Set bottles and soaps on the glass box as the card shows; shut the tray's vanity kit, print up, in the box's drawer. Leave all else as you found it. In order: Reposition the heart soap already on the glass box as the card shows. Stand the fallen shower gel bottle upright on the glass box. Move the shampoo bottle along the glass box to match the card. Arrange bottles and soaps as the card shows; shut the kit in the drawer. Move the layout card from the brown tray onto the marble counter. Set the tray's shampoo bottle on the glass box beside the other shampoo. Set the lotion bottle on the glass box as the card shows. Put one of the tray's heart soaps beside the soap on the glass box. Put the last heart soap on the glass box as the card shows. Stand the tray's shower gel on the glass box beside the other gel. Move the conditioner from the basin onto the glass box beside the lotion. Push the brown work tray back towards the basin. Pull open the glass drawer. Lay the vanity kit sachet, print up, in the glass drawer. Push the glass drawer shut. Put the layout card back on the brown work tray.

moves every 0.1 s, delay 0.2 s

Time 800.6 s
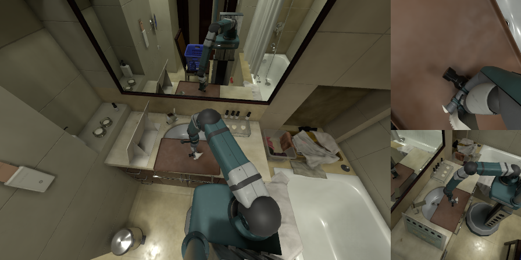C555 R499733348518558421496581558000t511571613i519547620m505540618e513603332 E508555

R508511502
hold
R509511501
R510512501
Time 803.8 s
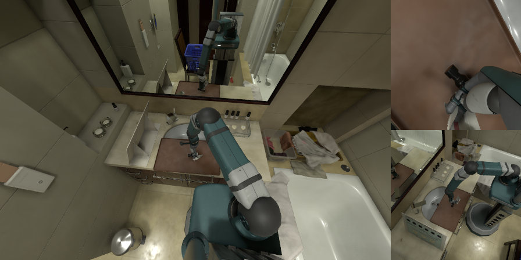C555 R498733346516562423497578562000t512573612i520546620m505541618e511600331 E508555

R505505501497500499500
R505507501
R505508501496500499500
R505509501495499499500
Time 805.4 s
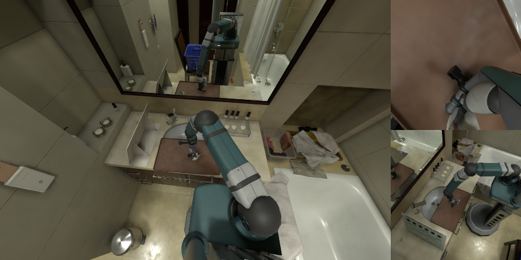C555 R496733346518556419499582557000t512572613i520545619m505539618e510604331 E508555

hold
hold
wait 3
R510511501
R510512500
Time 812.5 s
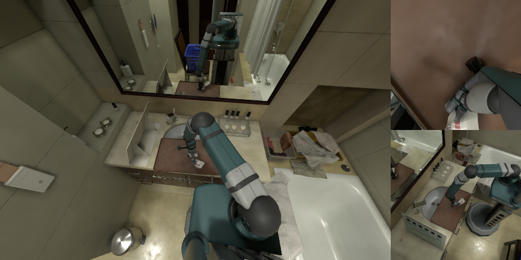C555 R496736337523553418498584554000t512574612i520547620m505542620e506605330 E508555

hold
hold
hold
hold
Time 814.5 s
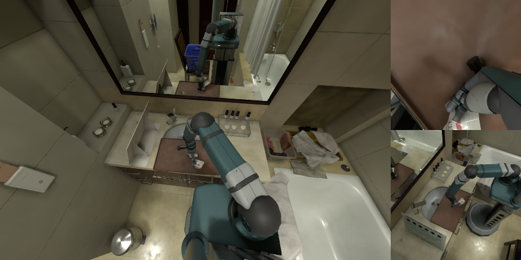C555 R495736337523553418498584554000t512574612i520548620m505542619e506605329 E508555

R517511498487498497500
R517512498
R517512497
R518512498487498497500
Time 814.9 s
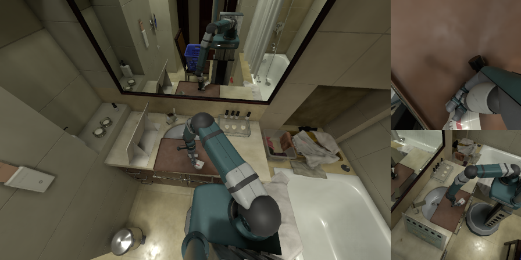C555 R495737336524552418499585553000t512574611i520548620m505542619e506606329 E508555

R518511498
R518512498
R518512497487499496500t507506496
R518511497487499496500
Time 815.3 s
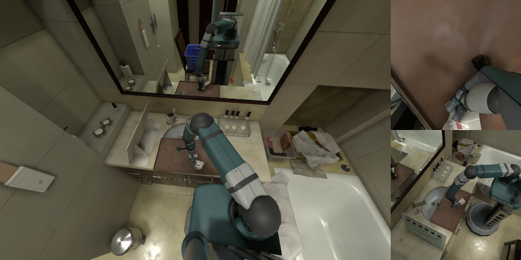C555 R495737335524551417498585552000t512574611i520548621m505543619e505606329 E508555

hold
R519512498487498497500
R519512497487498497500
R519511497
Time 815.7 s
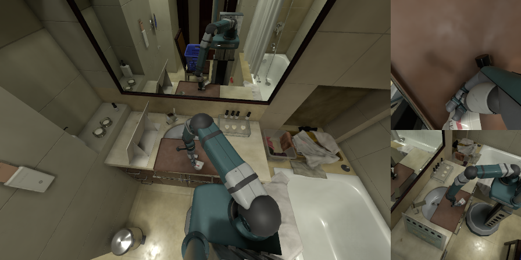C555 R495737334525550417499586551000t512574611i520548621m505543619e505607329 E508555

R519511497487499496500
hold
R520512497487499496500
R520511498i500488494
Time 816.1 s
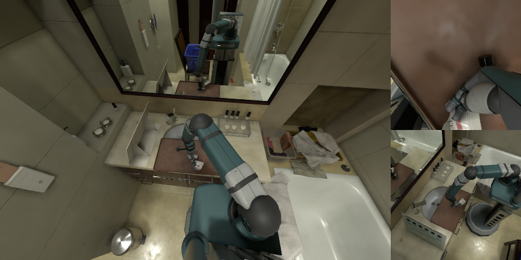C555 R495737333526548416499587550000t512575611i520548621m505542618e505607329 E508555

R520511498
R520511498488500497500
R520511497
R520511497488499497500
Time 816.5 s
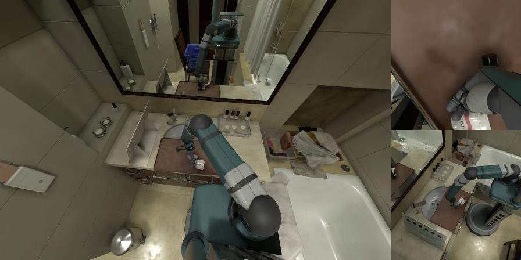C555 R495737333527547416500587549000t511575611i520549621m505542618e504608329 E508555

R520511497
R520511497488500497500m500503502
R520511498
R520512499
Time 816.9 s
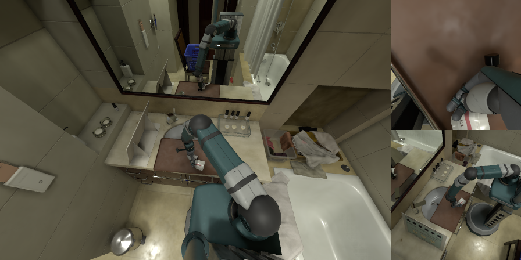C555 R495737332528546416499588547000t511575611i519549621m505542618e504608328 E508555

hold
hold
hold
hold
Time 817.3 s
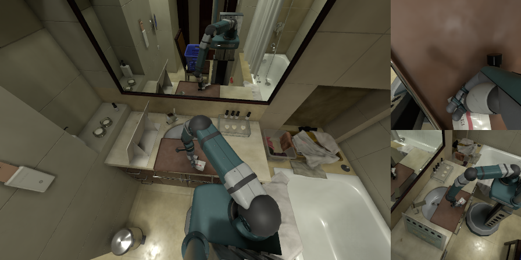C555 R495737332528545415500588547000t511575611i519547620m505542618e504609329 E508555

hold
R520512500489501497500
hold
hold
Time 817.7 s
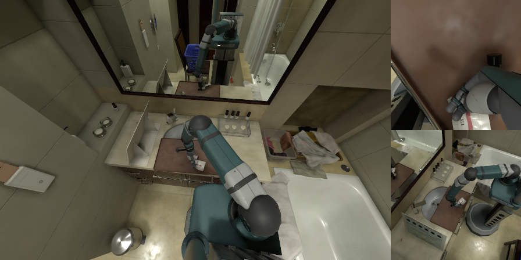C555 R495737332528545415500588547000t511574611i519547620m505542618e504609329 E508555

hold
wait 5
R520508500
R520505500
R520502500
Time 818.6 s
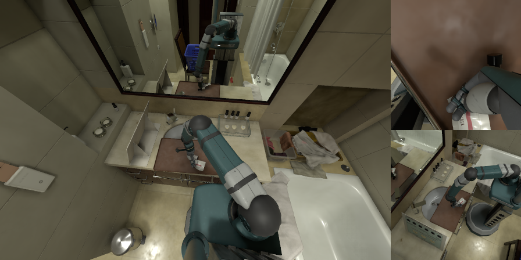C555 R495737332528545415500588547000t511575611i519547620m505542618e504609329 E508555

R518499501t507505497i500490495
R515495502t505492505i501499500m499510504
R511491503496501499500t500465512i501516504m498522506
R506488503502499503500t498448513i500527505m499530506
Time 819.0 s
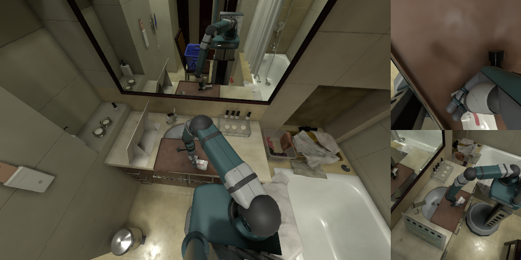C555 R498735331529540413501591542000t513574611i521546620m505543619e506609329 E508555

R502486503509497507500t500449514i500526505
R500486502514496509500t498452515m498530509
R499487501515495510500i501525505m499529510
R498488501516494510500i502526505m498529510
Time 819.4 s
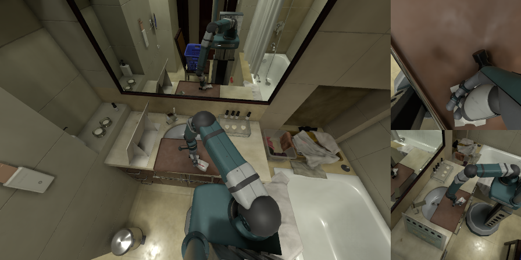C555 R500730332528548417494587548000t515570608i521549620m505544614e508598328 E508555

R498489501516495510500t496456516m499525508
R498491501516495509500t501474505i500511501m501510502
R498493500515495509500i499504500
R498495500515495508500
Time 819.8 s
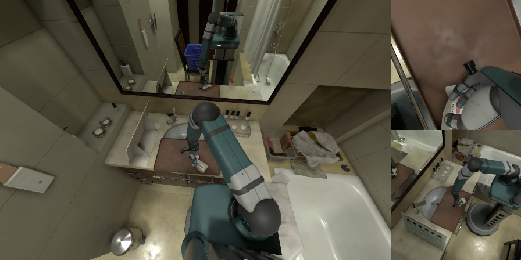C555 R499726333525570433478572566031t512527624i523574625m503572624e509584324 E508555

R497497501516495508500t501497500i499500500
R497498501517495509500t501500499i499499500
R497499501517495508500t501500499
R497500501516495508500
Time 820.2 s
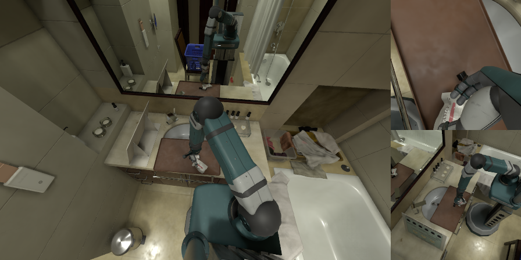C555 R498725334519588456463548580044t514517625i522577625m504576625e510578321 E508555

R497501502516495507500
R497502502516496507500
R497502501515496507500
R498502500510497504500
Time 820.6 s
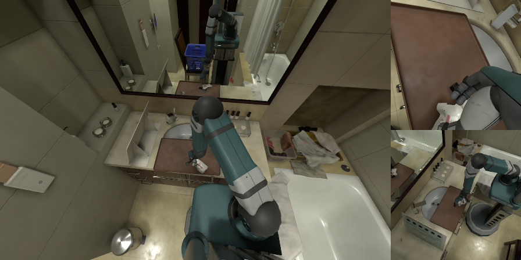C555 R496725336512596476454527585043t515517624i521576625m504576625e509579321 E508555

hold
hold
hold
hold
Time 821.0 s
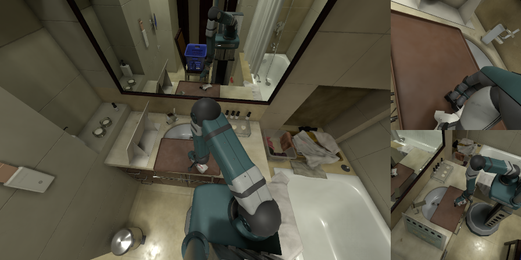C555 R495726336508599488450515585043t515517624i521576625m504576625e508581322 E508555

hold
hold
hold
hold
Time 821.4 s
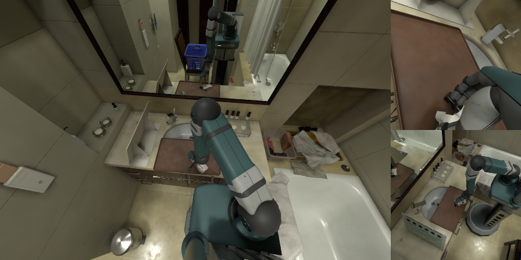C555 R495726336508599488450515585043t515517624i521576625m504576625e508581322 E508555

hold
hold
hold
hold
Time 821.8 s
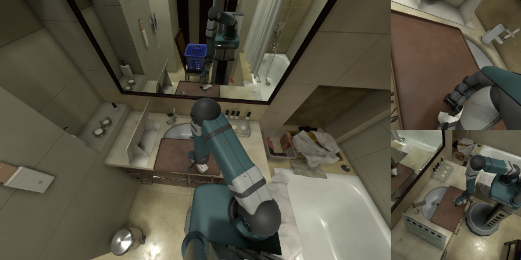C555 R495726336508599488450515585043t515517624i521576625m504576625e508581322 E508555

hold
hold
hold
hold
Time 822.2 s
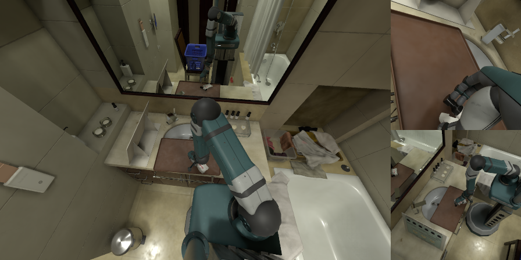C555 R495726336508599488450515585043t515517624i521576625m504576625e508581322 E508555

hold
hold
hold
hold
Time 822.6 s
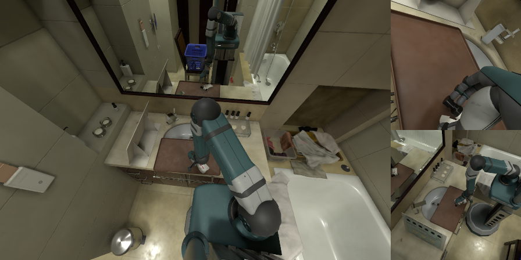C555 R495726336508599488450515585043t515517624i521576625m504576625e508581322 E508555

hold
hold
hold
hold
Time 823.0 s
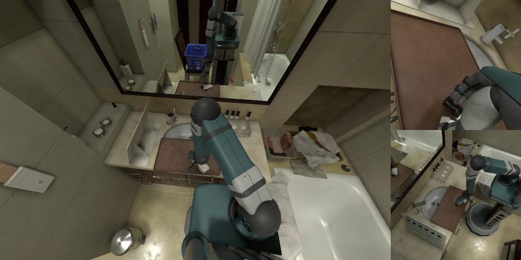C555 R495726336508599488450515585043t515517624i521576625m504576625e508581322 E508555

hold
hold
hold
hold
